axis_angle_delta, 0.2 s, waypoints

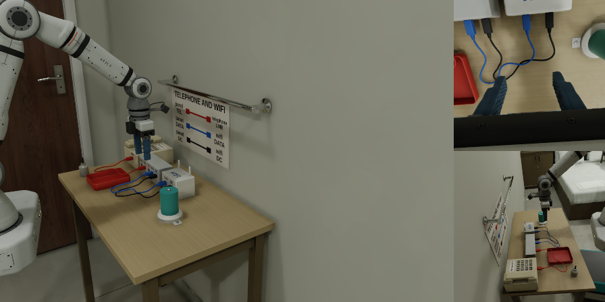R 506 129 170, 0 0 -100, 24 -97 0, 60. Base. Camera 327 -1073 598, 35 88 -33, 93 -37 1

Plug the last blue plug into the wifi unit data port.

position: -0.5 -0.1 0.6; rotation: -0.29 0.96 -0.03 0.4
base: 0.0 0.0 0.0
